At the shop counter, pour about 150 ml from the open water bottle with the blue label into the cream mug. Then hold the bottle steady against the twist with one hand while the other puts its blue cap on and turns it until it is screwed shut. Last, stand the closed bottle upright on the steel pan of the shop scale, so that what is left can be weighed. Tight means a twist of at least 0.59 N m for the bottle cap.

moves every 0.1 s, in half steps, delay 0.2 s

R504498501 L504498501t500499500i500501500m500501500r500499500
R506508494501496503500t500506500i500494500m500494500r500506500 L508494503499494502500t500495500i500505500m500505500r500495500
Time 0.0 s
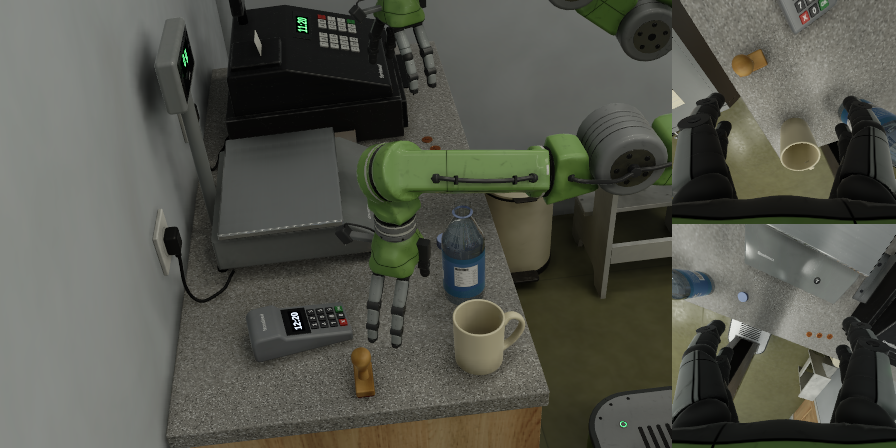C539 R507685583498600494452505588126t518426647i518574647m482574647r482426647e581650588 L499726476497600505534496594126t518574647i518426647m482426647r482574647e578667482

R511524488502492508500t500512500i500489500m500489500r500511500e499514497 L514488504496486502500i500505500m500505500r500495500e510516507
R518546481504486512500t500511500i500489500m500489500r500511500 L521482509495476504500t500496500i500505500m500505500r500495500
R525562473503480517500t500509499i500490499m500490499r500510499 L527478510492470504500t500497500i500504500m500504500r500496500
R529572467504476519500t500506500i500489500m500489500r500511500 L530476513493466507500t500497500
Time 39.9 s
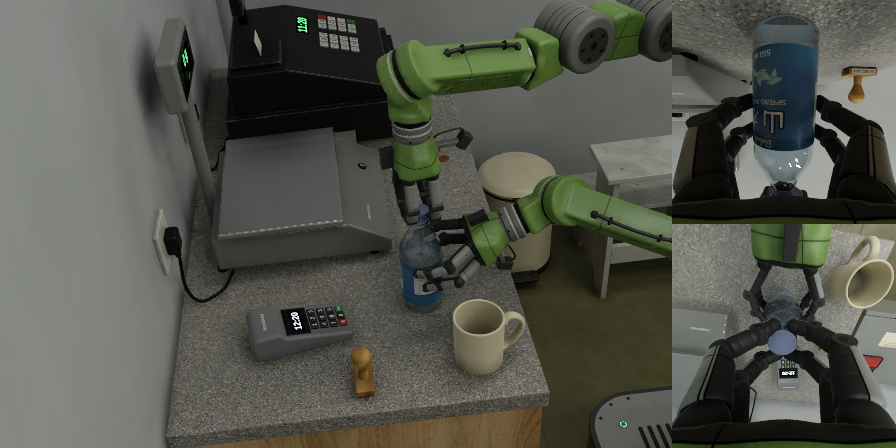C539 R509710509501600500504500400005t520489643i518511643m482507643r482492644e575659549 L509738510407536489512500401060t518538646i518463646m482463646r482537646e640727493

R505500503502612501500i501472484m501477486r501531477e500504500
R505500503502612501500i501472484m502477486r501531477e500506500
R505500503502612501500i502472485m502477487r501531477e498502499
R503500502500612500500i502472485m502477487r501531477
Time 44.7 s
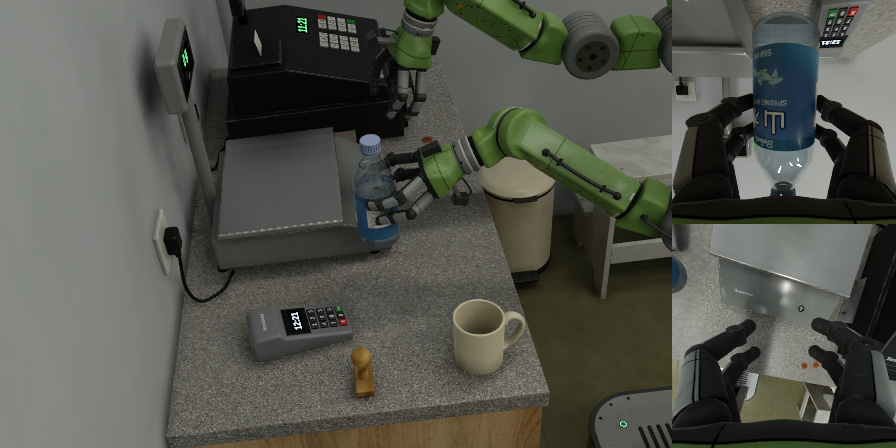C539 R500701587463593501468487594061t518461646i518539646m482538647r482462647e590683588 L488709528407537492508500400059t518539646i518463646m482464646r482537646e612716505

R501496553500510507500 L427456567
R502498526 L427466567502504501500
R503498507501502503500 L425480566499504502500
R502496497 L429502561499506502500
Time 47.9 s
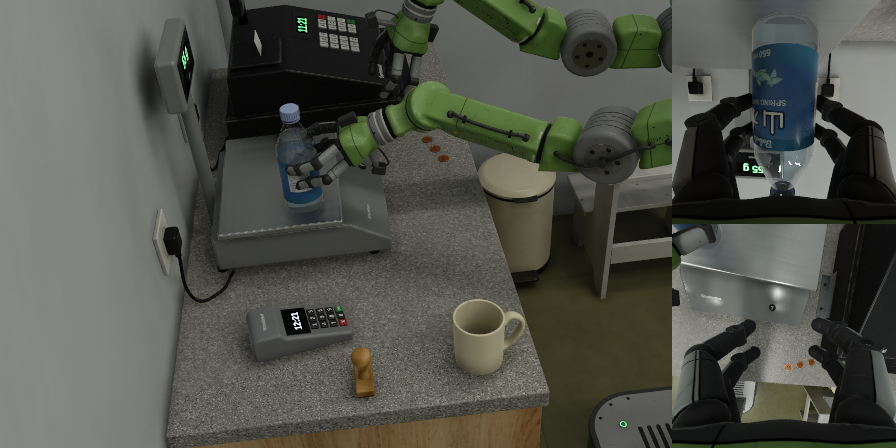C539 R499701599458591503476485596061t518461646i518539646m482538647r482462647e591685592 L458712553407536497503500400065t519541647i518460646m482461647r482540646e586692521

Lt500502500i500499500m500499500r500501500
Lt500507500i500493500m500492500r500508500
Lt500514500i500485500m500485500r500515500
Lt500512500i500486500m500485500r500514500
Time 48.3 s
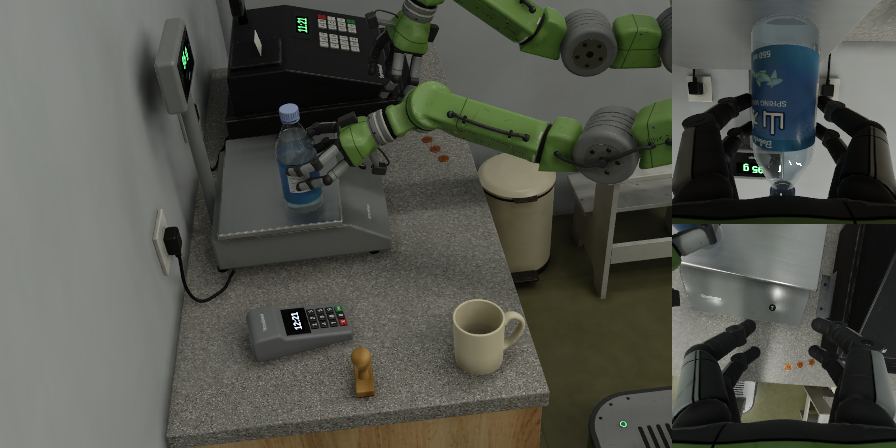C539 R499701599458591503476485596061t518461646i518539646m482538647r482462647e591685592 L458712553407536497503500400071t519544647i518457646m482458646r482543646e586692521

Lt500506500i500492500m500492500r500508500
Li500498500r500502500
hold
hold
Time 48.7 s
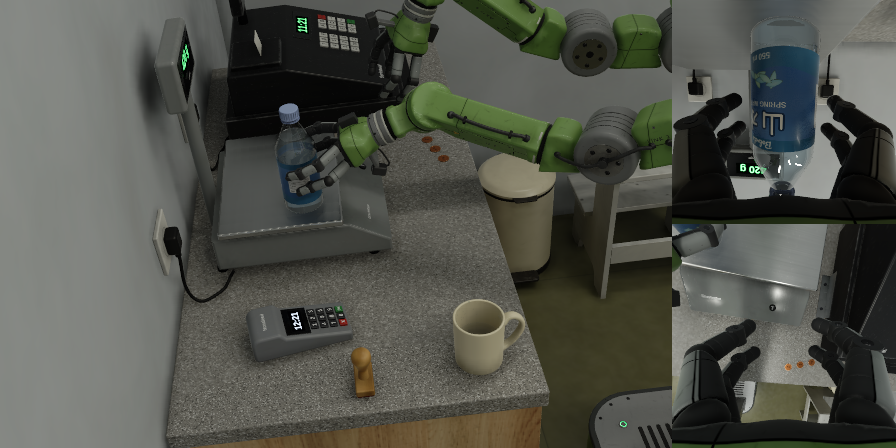C539 R499701599458591503476485596061t518461646i518539646m482538647r482462647e591685592 L458712553407536497503500400095t519556647i518445646m482445647r482555647e586693521

hold
L514494497t500505500i500495500m500495500r500504500
L533490498t500508500i500492500m500492500r500508500
L556484499r500507500
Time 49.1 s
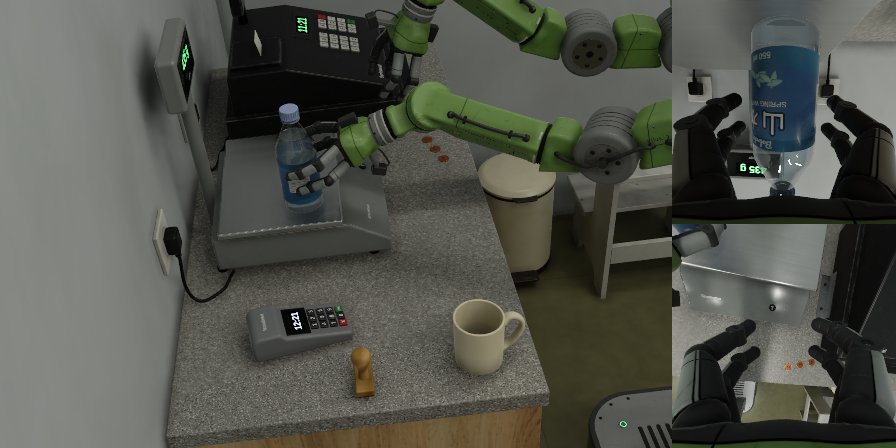C539 R499701599458591503476485596061t518461646i518539646m482538647r482462647e591685592 L459712553407536497503500400097t519557647i518444647m482444647r482556647e587693520

L575474499
L584466500m500499500
L584464500
L570466499
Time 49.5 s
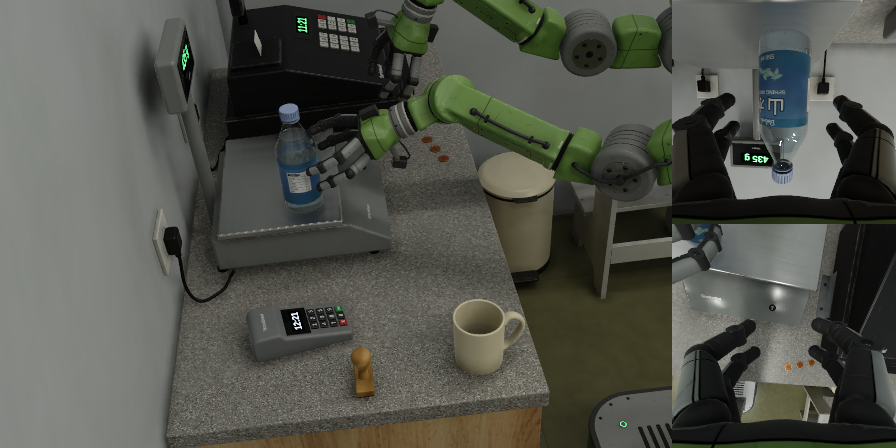C539 R499701599458591503476485596061t518461646i518539646m482538647r482462647e591685592 L472708553407536498503500400110t519563647i518437647m482437647r482563647e597703519

L553474499
L532482499
L516492498
hold
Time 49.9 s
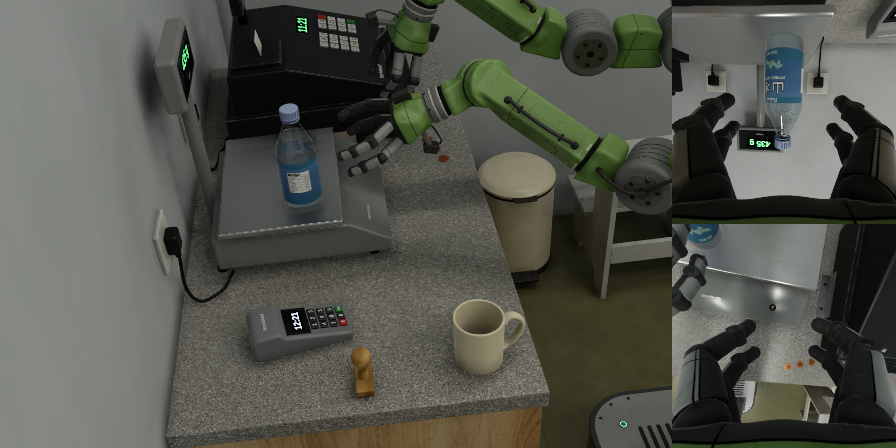C539 R499701599458591503476485596061t518461646i518539646m482538647r482462647e591685592 L483702554407536498503500400110t519563647i518437647m482437647r482563647e603707518

hold
hold
hold
hold
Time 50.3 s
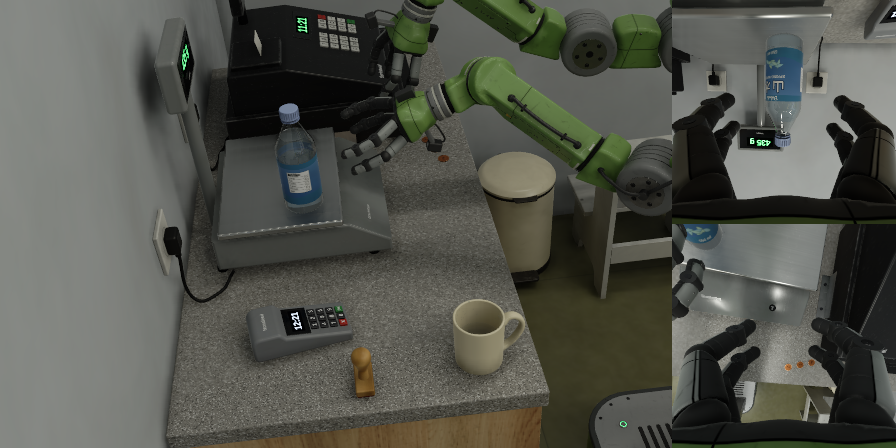C539 R499701599458591503476485596061t518461646i518539646m482538647r482462647e591685592 L483702554407536497503500400110t519563647i518437647m482437647r482563647e604708518

hold
hold
hold
hold
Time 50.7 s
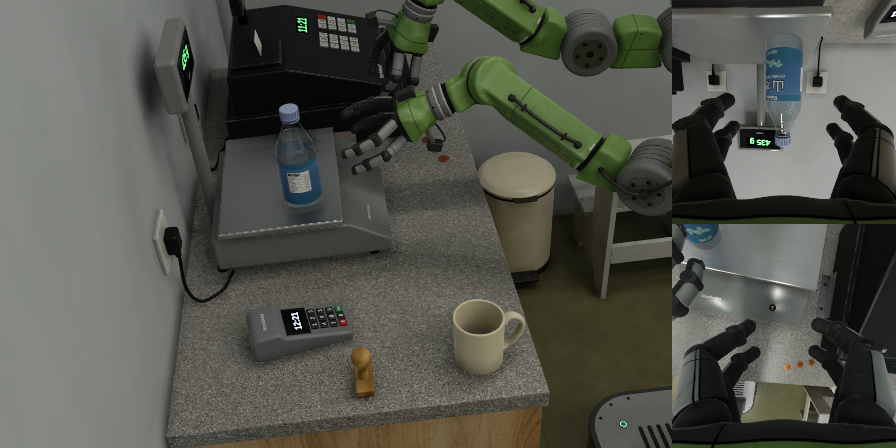C539 R499701599458591503476485596061t518461646i518539646m482538647r482462647e591685592 L483702554407536497503500400110t519563647i518437647m482437647r482563647e604707518

hold
hold
hold
hold
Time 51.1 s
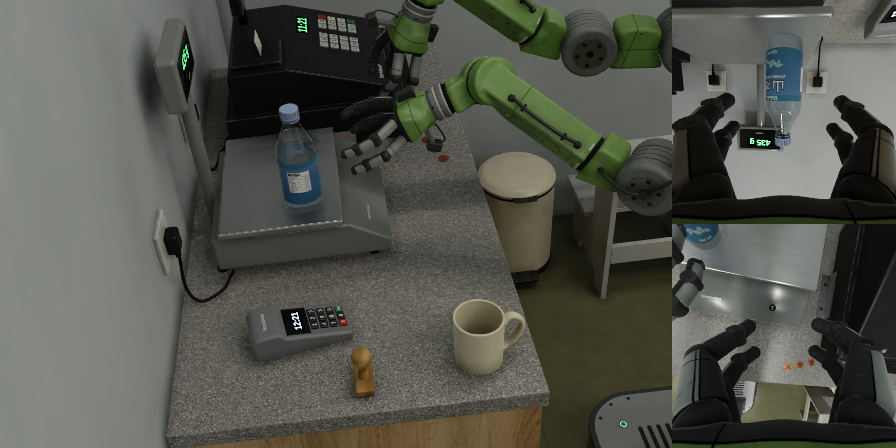C539 R499701599458591503476485596061t518461646i518539646m482538647r482462647e591685592 L483702554407536497503500400110t519563647i518437647m482437647r482563647e604707518

hold
hold
hold
hold
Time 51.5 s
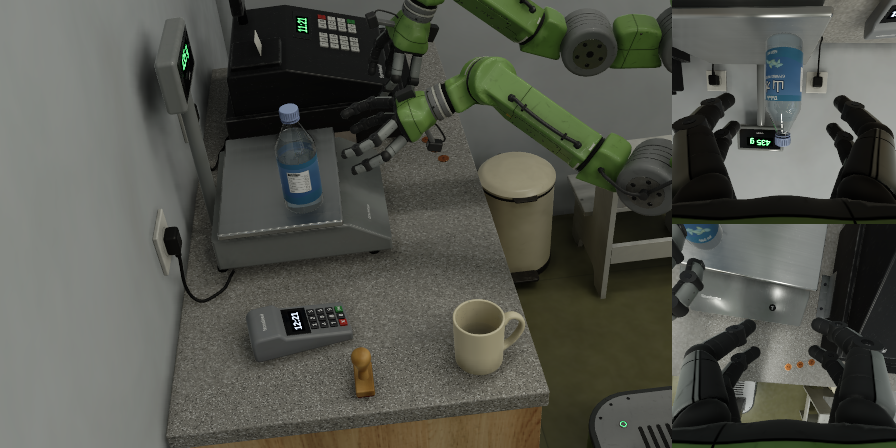C539 R499701599458591503476485596061t518461646i518539646m482538647r482462647e591685592 L483702554407536497503500400110t519563647i518437647m482437647r482563647e604707518

done
